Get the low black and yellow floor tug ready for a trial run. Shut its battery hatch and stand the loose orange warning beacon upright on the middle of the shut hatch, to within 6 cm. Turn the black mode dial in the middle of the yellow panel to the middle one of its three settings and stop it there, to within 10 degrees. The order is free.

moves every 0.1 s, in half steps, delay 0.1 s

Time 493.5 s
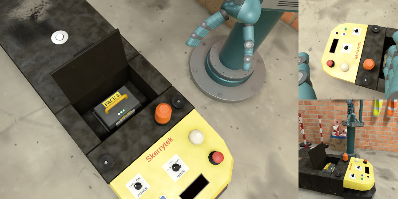C567 R549629337465565432416509553126t500424645i535574647m512574647r488574647l465574647

hold
Ri500503499l500503499
Ri500511495l500511495
Ri500517491l500517491
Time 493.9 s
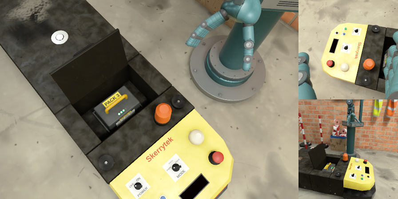C567 R549629337465565432416509553126t500424645i535575646m512574647r488574647l465575646

Ri500519489l500519489
Ri500514491l500514491
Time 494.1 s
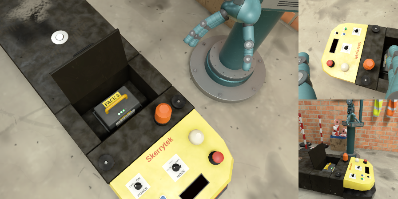C567 R549629337465565432416509553126t500424645i535585641m512574647r488574647l465585641

Ri500512491l500512491
Ri500509493l500509493
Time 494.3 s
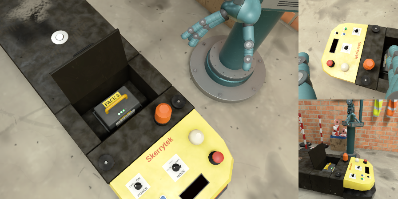C567 R549629337465565432416509553126t500424644i535594636m512574647r488574647l465594636

hold
Ri500504497l500504497
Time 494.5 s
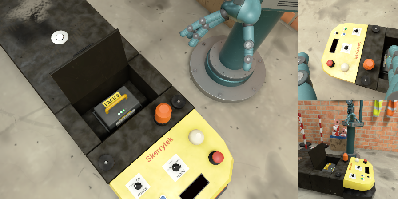C567 R549629337465565432416509553126t500424644i535600631m512574647r488574647l465600631

R484510508499502498500t500504500m500496500r500496500
R457524522499506492500t500507500m500493500r500493500
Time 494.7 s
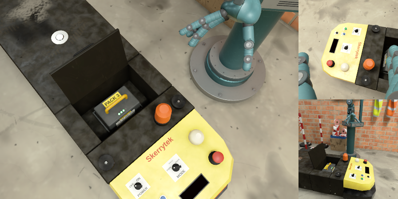C567 R549629337465565432416509553126t500424644i535602629m512574647r488574647l465602629

R433540538498510488500t500510500m500490500r500490500
R419546545497512486500t500511500m500490500r500490500
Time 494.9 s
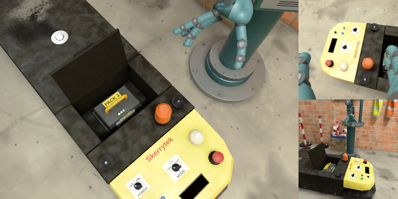C567 R544632340465566433417512555121t500428645i535603629m512568647r488568647l465603629

R411552548499512485500t500510499m500490499r500490499
R411552548498512484500t500508499m500489499r500489499
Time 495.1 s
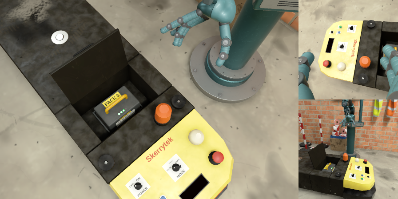C567 R536637344465567434421517558109t500434645i535603629m512562647r488562647l465603629

R409552548498512484500t500506500m500489500r500489500
R412552550496512484500t500506500m500489500r500489500
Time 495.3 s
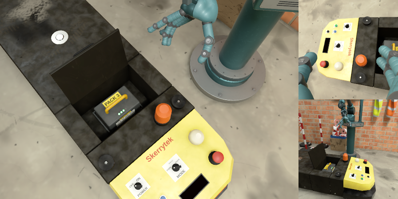C567 R526642349467568435424522562098t500439645i535603629m512555646r488555646l465603629

R412552550497512486500t500507499m500489500r500489500
R410552550498512484500t500508499m500488500r500488500
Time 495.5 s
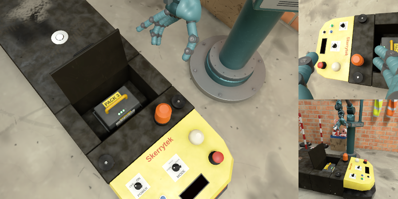C567 R518647354468569436428526564090t500441645i535603629m512549647r488549647l465603629

R411552548498512484500t500509499m500488500r500488500
R411552548499512485500t500510500m500488500r500488500
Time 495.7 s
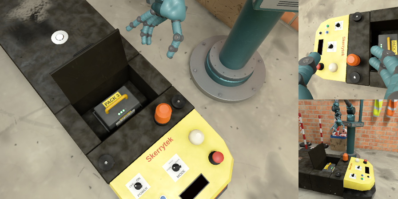C567 R508653359469571436432531567079t500445645i535603629m512542647r488542647l465603629

R411552548499512485500t500510500m500488500r500488500
R409550548496514484500t500511500m500488500r500488500
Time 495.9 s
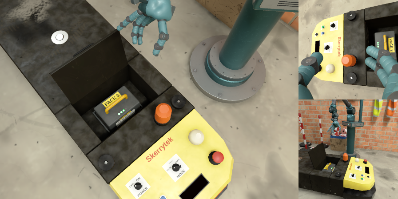C567 R500658364470572437437534569068t500449644i535603629m512535647r488535647l465603629

R411552548496514484500t500511500m500489500r500489500
R412552550499514485500t500510500m500495500r500495500
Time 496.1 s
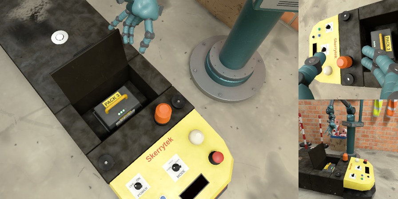C567 R490663368472573438442539572056t500454644i535603629m512528647r488528647l465603629

R412552550499512485500t500511500m500496500r500496500
R411550548499512485500t500512500
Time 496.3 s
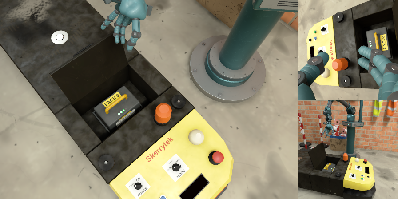C567 R481668373473574439448542574047t500459645i535603629m512525647r488525647l465603629

R409550548499514485500t500512500
R411550548499514485500t500505500
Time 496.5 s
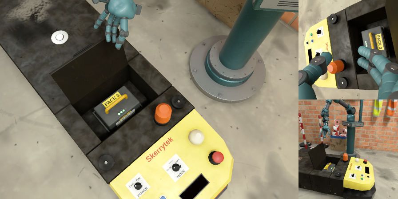C567 R472674378474575439453546576040t500465645i535603629m512523647r488523647l465603629

R412550550496514484500t500509498i500498502m500492498r500492498l500498502
R411552548496512484500t500502500i500500499m500500501r500500501l500500499
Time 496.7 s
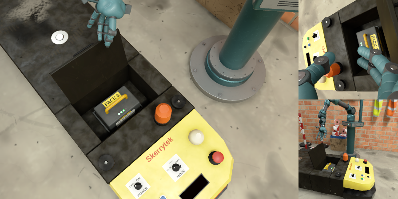C567 R464679383476576440460548578036t500469645i535603629m512523647r488523647l465603629

R409552548498512484500t500505500m500501500r500501500
R411550548499514485500t500507498i500499500m500498499r500498499l500499500
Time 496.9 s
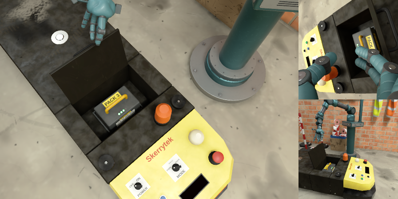C567 R454684388478577440466552578030t500471644i535602630m512520646r488520646l465602630

R415546546497514486500t500503500i500504497m500502500r500502500l500504497
R423540541498512488500i500504496l500504496
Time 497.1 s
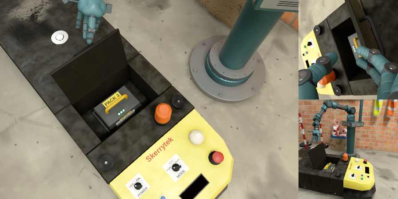C567 R445689393480578441473554580028t500474644i535599633m512520646r488520646l465599633

R432534536498510488500i500504496l500504496
R441528530498510490500i500504497l500504497
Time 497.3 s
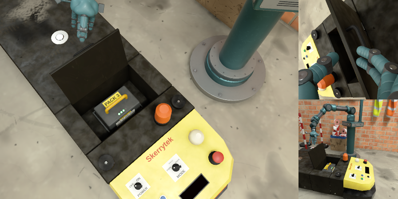C567 R438693397481578441478555580029t500475644i535600631m512522646r488522646l465600631

R455520523500508494500i500502498l500502498
R474510512499504498500i500504496l500504496
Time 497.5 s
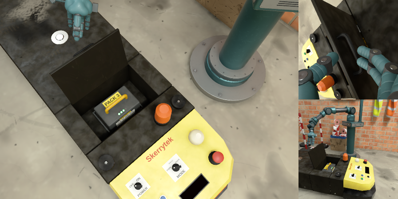C567 R433696400482579441483557581030t500475644i535601631m512523647r488523647l465601631

Ri500501499l500501499
Ri500501499l500501499
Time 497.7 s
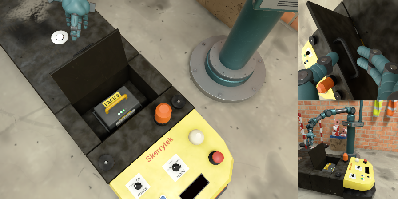C567 R431697401482579441484557581030t500474644i535602629m512523647r488523647l465602629

hold
hold
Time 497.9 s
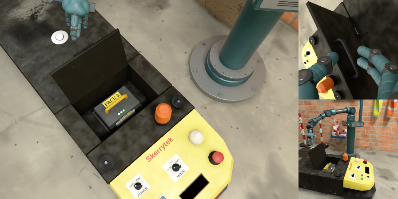C567 R431697401482579441484557581030t500474644i535603629m512523647r488523647l465603629

hold
R504518494
R510536488
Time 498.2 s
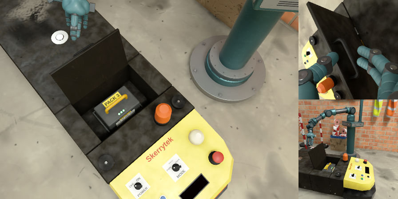C567 R431697401482579441484557581030t500474644i535602629m512523647r488523647l465602629

R518548479
R521544475
